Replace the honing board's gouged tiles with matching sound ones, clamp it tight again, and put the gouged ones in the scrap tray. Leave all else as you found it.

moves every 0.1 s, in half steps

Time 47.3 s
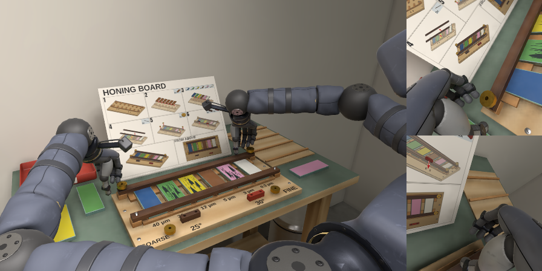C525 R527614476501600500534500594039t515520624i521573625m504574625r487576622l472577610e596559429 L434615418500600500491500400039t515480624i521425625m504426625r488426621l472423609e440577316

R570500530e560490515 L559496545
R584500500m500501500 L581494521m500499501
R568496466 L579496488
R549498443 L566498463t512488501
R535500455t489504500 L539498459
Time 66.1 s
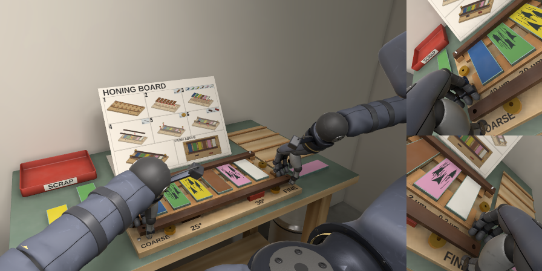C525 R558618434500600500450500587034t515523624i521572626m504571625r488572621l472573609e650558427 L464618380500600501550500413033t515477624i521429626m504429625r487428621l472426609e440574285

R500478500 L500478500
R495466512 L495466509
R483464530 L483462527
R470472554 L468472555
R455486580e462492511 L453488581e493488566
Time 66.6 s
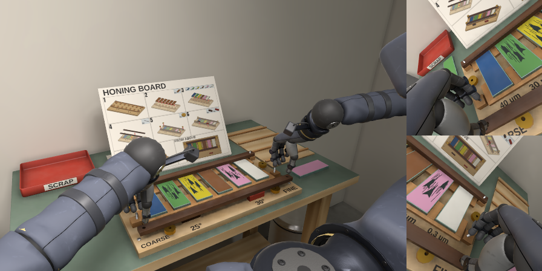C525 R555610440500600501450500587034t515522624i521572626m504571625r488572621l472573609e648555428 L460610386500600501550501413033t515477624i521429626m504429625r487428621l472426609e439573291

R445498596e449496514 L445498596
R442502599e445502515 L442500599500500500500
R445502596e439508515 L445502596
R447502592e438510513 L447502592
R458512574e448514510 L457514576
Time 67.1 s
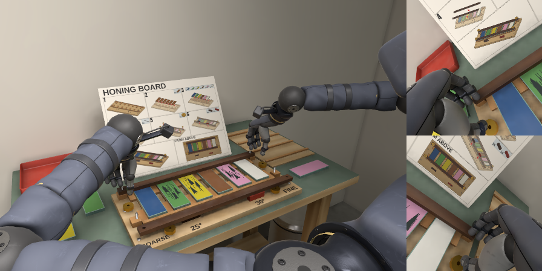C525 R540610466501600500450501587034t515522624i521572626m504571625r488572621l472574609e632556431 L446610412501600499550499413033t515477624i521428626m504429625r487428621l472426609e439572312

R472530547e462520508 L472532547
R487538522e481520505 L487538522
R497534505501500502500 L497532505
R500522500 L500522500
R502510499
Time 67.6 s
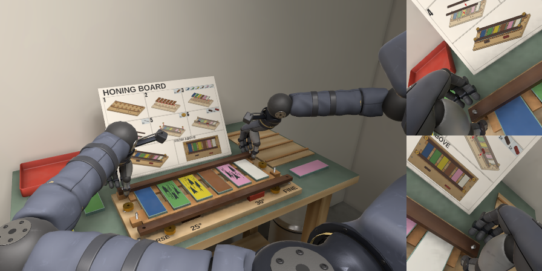C525 R536618472500600500450500587034t515522624i521572626m504571625r488572621l472574609e627560433 L442617418500600500550500413033t515477624i521428626m504429625r487428621l472426609e440575317

hold
hold
hold
Rt500506500i500493499m500496500r500496500l500494500 Lt500495501i500506500m500505500r500505500l501505500
hold
Ri500493499m500496500r500496500 Lt500495500i500506500m500506500r500505500l500505500
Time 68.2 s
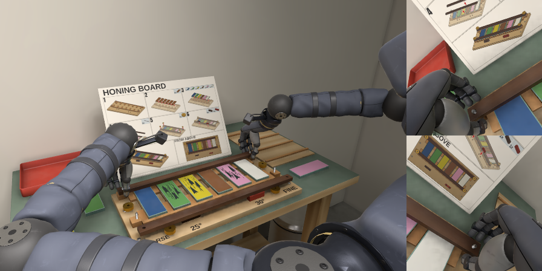C525 R536618472500600500450500587026t515526624i521567625m504568625r488569621l472569609e627560433 L442618418500600500550500413027t515474625i521433626m504432626r487432622l473429609e440575317

Rt500504500i500495500m500496500r500496500l500495500 Lt500494500i500507500m500506500r500505500l500505500
Rt500504500m500496500r500496500l500495500 Lt500494500i500506500m500506500r500505500l500505500
Rt500504500i500499500m500496500r500496500l500495500 Lt500495500i500507500m500506500r500505500l500505500
Rt500499500i500501500m500496500r500496500l500495500 Lt500496499i499504499m501501499r500507500l500508500
Rt500502500i499499500m499500500r500494500 Lt501489496i499506497m501502498l500506500
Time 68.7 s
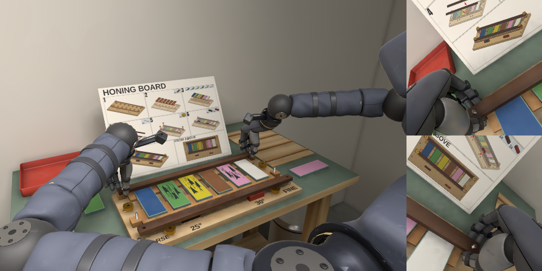C525 R536618472500600500450500587020t515529625i521564625m504564625r488564621l472563609e627560433 L442618418500600500550500413018t515471625i522438627m503438626r487438622l472436609e440575317

Rt501508498i499495499m500499499 Lt502482493i499509496m501503497
Rt501516496i499492498m500498499 Lt502481494m500504498
Rt502519494i500490497m500496498 Li499511497m500506498r500501500l500501500
Lt502484495
R500492500i500489497m500494498r500499500 L500492500
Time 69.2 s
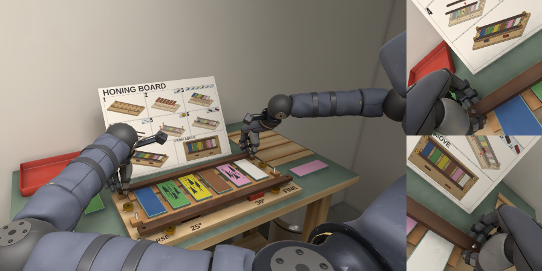C525 R536618472500600500450500587017t515532624i521563626m504564625r488558621l472560609e627560433 L442618418500600500550500413017t515469624i521437626m504437625r487443622l472442609e440575317

R500478500t501516495 L500478500
R502466499 L502466496
R503458495 L504460492
R513466476 L513466476
R530482449e538480492 L530480449
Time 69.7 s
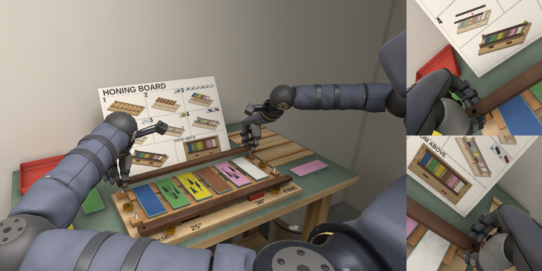C525 R537610470500600500450500587017t515532624i521563626m504564625r488557621l472560609e629557432 L443610416500600500550500413017t515469624i521438626m504437625r487444622l472442609e440572316

R543492427 L542492428
R548496420 L547496419
R547500422 L547500419e497494434
R545502423 L545502420
R547500422 L544502421
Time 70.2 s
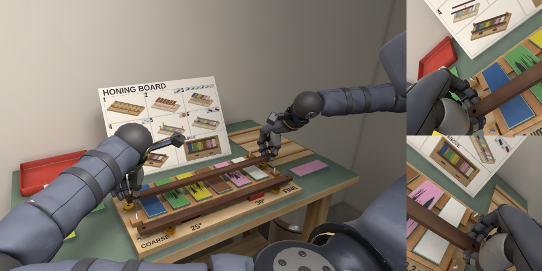C525 R549610450500600501450499587017t515532624i521563626m504564625r488557621l472560609e643555429 L455609395500600501550501413017t515469624i521437626m504437625r487444622l472442609e439572298

R547500422e542490485 L545500420
R540506432 L541504431
R530514451 L528514450
R517522473 L515524472
R505526491 L505526491
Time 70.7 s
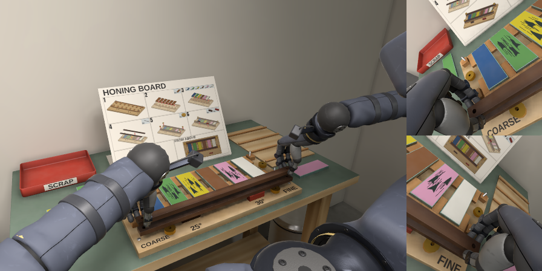C525 R558612434500600501450499587017t515532624i521563626m504564625r488557621l472560609e651555427 L464612380500600501550501413017t515469624i521437626m504437625r487444622l472442609e440572286

R502520499 L502520499
L500510500
R502502499
hold
R500500500
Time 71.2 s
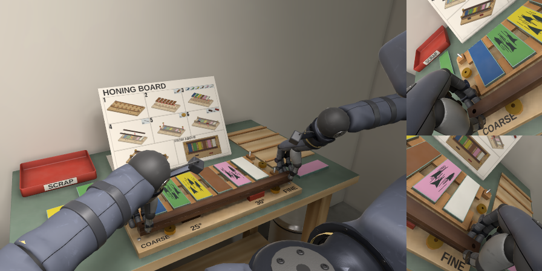C525 R559615434500600500450500587017t515532624i521563626m504564625r488557621l472560609e651556427 L464615380500600500550500413017t515469624i521437626m504437625r487444622l472442609e440573286

Rt500508498i499494498m500497499 Lt500492498i500506498m500503499
Rt499500500i500499500m500499500 Lt499500500i500501500m500501500
Rt500498500i500502500m500502500r500502500l500502500 Lt500501500i500498500m500498500r500498500l500498500
Rt500498500i500503500m500503500r500503500l500503500 Lt500502500i500497500m500497500r500497500l500497500
Rt500497500i500504500m500504500r500505500l500505500 Lt500503500i500496500m500496500r500495500l500495500
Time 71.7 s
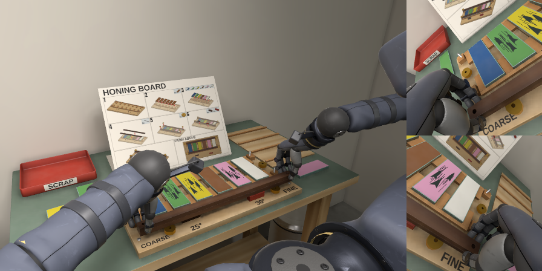C525 R559615434500600500450500587022t515529625i521566626m504566625r488560621l472562609e651556427 L464615380500600500550500413022t515472624i521435626m504435626r487442622l472440609e440573286

Rt500493500i500507500m500507500r500511500l500510500 Lt500507500i500492500m500493500r500489500l501491500
Rm500504500r500511500l500511500 Lt500506500r500489500l500490500
Ri500503500 Li500496500r500490500l500490500
Li500499499m500499500
hold
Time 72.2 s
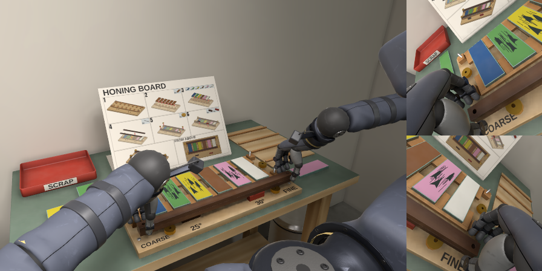C525 R559615434500600500450500587034t515522625i521572626m504571625r488571621l472574609e651556427 L464615380500600500550500413034t515478624i521428626m504428626r487429622l472428609e440573286

Rr500501500
hold
R500490500 L500490500
R500474500 L500474500
R500464500 L500464500
R500462500 L500462500
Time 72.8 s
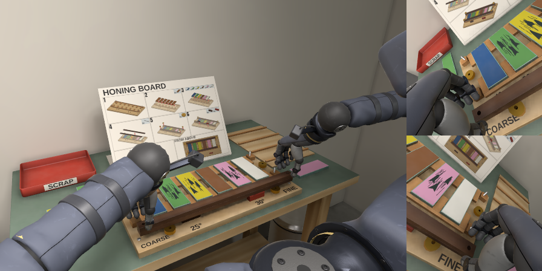C525 R558610434500600500450500587034t515522625i521571626m504571625r488572621l472574609e651555426 L464610380500600500550500413035t515478624i521428625m504428626r487428622l472427609e440572286

R500472500 L500472500
L500486500
hold
R500500500
hold
Li500499501
Lt500508501i501490502m500495500r500505498l500501500
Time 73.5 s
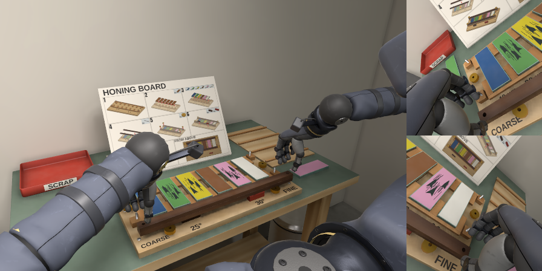C525 R558607434500600500450500587034t515522625i521571626m504571625r488572621l472574609e651553426 L464606380500600500550500413035t515478624i521427626m504428626r487428622l472427609e440571287

Lt500520502i502478502m501483502r501519486l503514496
Lt500529500i502474500m502472501r502530467l506530481
Lt501526497i502477497m502471499r503526453l506532463
Li501487497r502512461l504520458
Lr501502478l501505470
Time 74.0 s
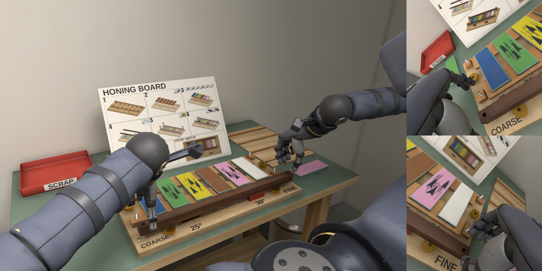C525 R558607434500600500450500587034t515522625i521571626m504571625r488572621l472574609e651553426 L464606380500600500550500413096t515510623i523395625m506395626r490460571l479462569e440571287

Ll500500488
Ll501500497
Lr500500498l500500498
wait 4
Rt500497500i500504500m500502500r500499500
Rt500488502i501515502m500510502r500491497l501495499
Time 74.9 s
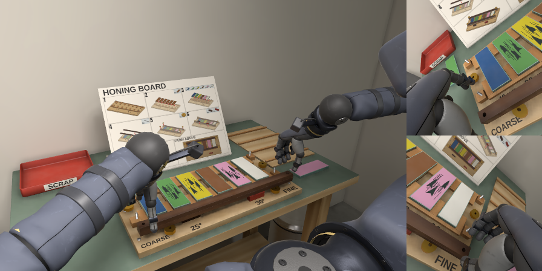C525 R558607434500600500450500587037t515521625i521573626m504572625r488571621l472574609e651553426 L464606380500600500550500413096t515512623i523395624m506394625r490460566l479461560e440571287

Rt500475501i502526501m501522502r501474479l504481492
Rt500471498i502527498m502530500r502469458l508465472
Rt500478496i502519496m502525498r503478454l506471456
Ri501509497r501494467l503486463
Rl500499478
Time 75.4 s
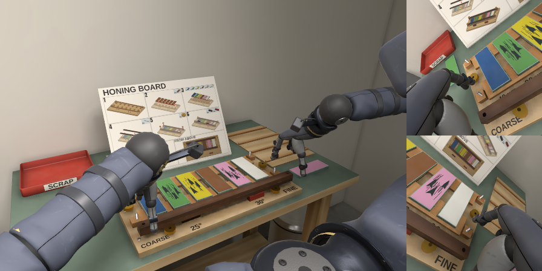C525 R558607434500600500450500587096t515489623i524601626m506605625r490539570l479538565e651553426 L464606380500600500550500413096t515512623i523395624m506394625r490460566l479461560e440571287

hold
Rr500500498l500501497
hold
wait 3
B507500492
B520500477
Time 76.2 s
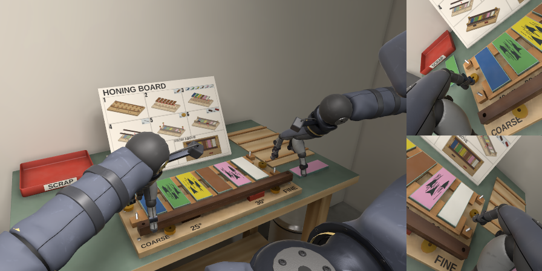C525 R559606434500600501451500587096t515488623i524602626m506606625r490540566l478539560e652553426 L464606381500600500550500413096t515512623i523395624m506394625r490460566l479461560e439571288

R501502504 L500502506 B536499459
L500506513 B547498446
B553497440
R503502503 B552497441
B546498450
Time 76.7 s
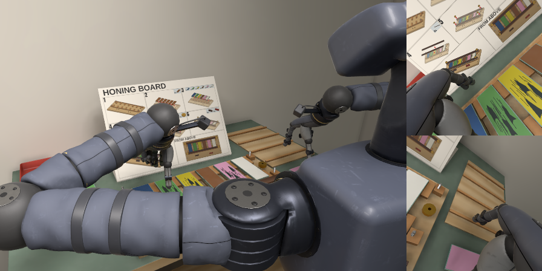C525 R572607457500600500466500594096t515488623i524602626m506606625r490540566l478539560e664553433 L470607420501600500534500406096t515512623i523395624m506394625r490460566l479461560e429571338

B533499464
B517499481
L498496491
R498494491
hold
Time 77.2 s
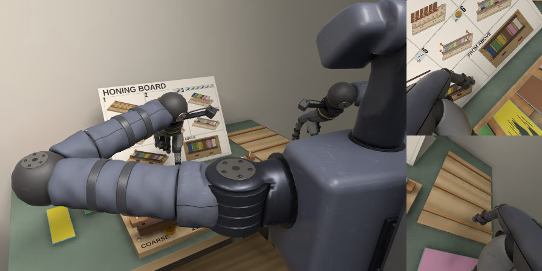C525 R581606467500600500475500597096t515488623i524602626m506606625r490540566l478539560e668553435 L475606440500600500525500403096t515512623i523395624m506394625r490460566l479461560e427571357

hold
hold
hold
hold
hold
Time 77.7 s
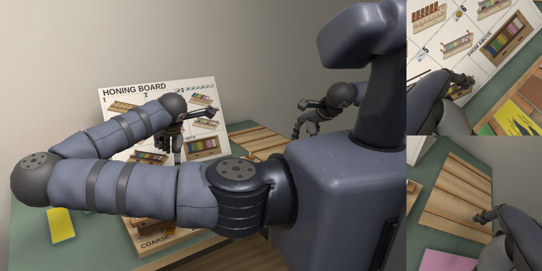C525 R581607467500600500475500597096t515488623i524602626m506606625r490540566l478539560e668553435 L475606440500600500526500403096t515512623i523395624m506394625r490460566l479461560e427571356

hold
hold
hold
hold
hold
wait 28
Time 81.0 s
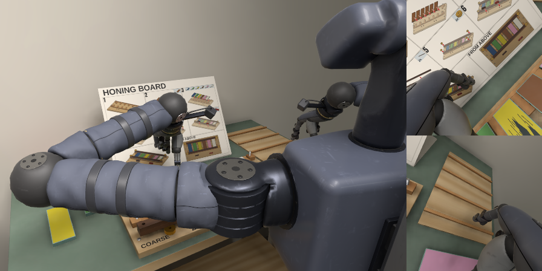C525 R581607467500600500475500597096t515488623i524602625m506606625r490540566l478539560e668553435 L475607440500600500525500403096t515512623i523395624m506394625r490460566l479461560e427571356

hold
hold
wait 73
R502500499500498500500t500501501i500499500m500499500 L503500500500502500500t500498501i500501500m500501500
R507502496500492500500t500516502i500491501m500491500 L511500501500510500500t500485502i500509501m500509500
R516506491500482500500t500518502i500489500m500488500 L524500503500520500500t500483502i500512501m500512500
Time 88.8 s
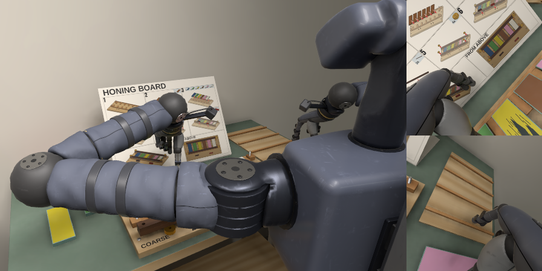C525 R581607467500600500470500596087t515496625i524596627m506601625r490540566l478539560e669554434 L476607440500600500521500402089t515504625i523401625m506399625r490460566l479461560e427571357

R525516487500470500500t500514501m500488500 L542500504500534500500i500513500m500512500
R531528484500464500500t500509500m500488500 L556502505500546500500t500491500i500511500m500512500
R525540487500472500500t500510500i500494499m500488500 L566502507500556500500t499490499i500511500m500512500
R512548493498486501500t500505500i500488500m500488500 L570504509500562500500t500496499i500510500m500512500
R503542497t500503500m500495500 L571504510500562500500t500497500i500504500m500505500
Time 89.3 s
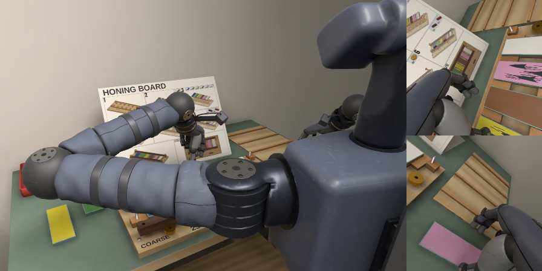C525 R587615464500600500450500587058t515512625i524586626m506584625r490540566l478539560e679561427 L491607441499600500478500402057t515489624i523417626m506416625r490460566l479461560e428572363

R500530500500498500500t500502500i500495500m500496500 L571504510500562497500t500497500i500503500m500505500
R500516500i500498500e498506501 L575502508500564497500t500495500m500501500l500499499e514500551
Re500496500 L575502508500562500500t500498500m500502500
Ri500498500m500498500r500500499l500500499 L570502509500560500500t500496500i500503500m500503500
Rt501508499i500495499m500495499r500501498l500500498 L566506507502558499500t500501500i500501500m500501500
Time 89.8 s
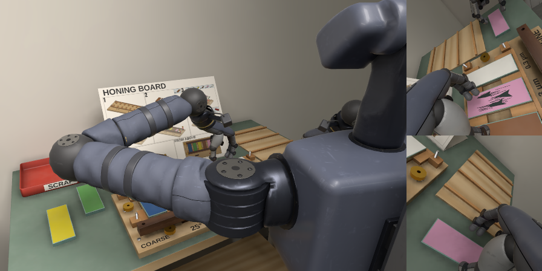C525 R587619464500600500449500586050t515514625i524579625m506579625r490540566l478539560e679562427 L513608444500600500424499435048t515485624i523421626m506421625r490460566l478461559e432573378

Rt501502500i500498500m500499500r500501500l501500500 L551516504502544499500t500501500
Rt500499500i500501500m501501500r500500501 L532526504500528500500t500501500
Rr500500501 L514530501500514500500
Rt500498500 L504526499
Rm500501500 L499516498
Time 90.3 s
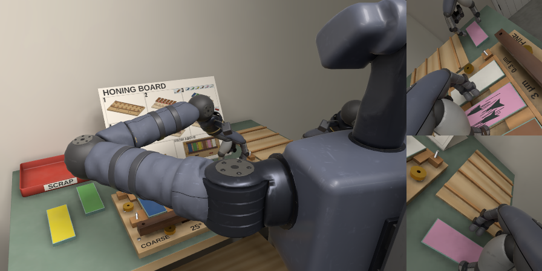C525 R587619464500600500449500586049t515514625i524579625m507579625r490540566l479539560e679562427 L519615445499600500413500450050t515486624i523421626m506421625r490460566l478461559e436576386

hold
hold
hold
R500514500t500498500i500502500m500501500 L500512500
R500528497 L502524499
R500532497m500501500 L502528499
